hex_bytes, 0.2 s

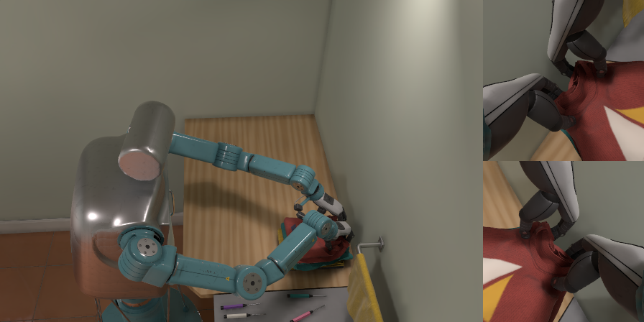R 340 1357 970, 5 100 0, 88 -4 47, 33, tips 15 23 124, 21 71 125, 4 71 125. L 327 1357 1056, 5 100 1, -97 5 22, 31, tips 15 -24 124, 21 -70 126, 4 -70 125. Base. Camera 2220, 1 71 71, 100 -2 0

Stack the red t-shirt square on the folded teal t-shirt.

7F68247F67B17E08029C37FE7E37FF8018147FE8008108007F17D07FE85A7E58009E28058248008007ED8008007E6800800800800
